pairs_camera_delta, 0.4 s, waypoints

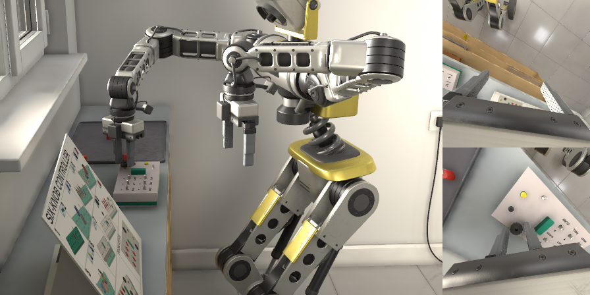R -267 37 1850, 0 94 33, 84 18 -52, 33. L 36 8 1458, -1 94 33, 34 31 -89, 110. Base. Camera 710, 1 -94 -33

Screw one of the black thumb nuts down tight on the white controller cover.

R: position x=+0 y=+0 z=+0 rotation rx=-0.1 ry=+5.3 rz=+1.9 grip=-33 | L: position x=+0 y=+0 z=+0 | base forward=+0 left=+0 turn_left=+0.0
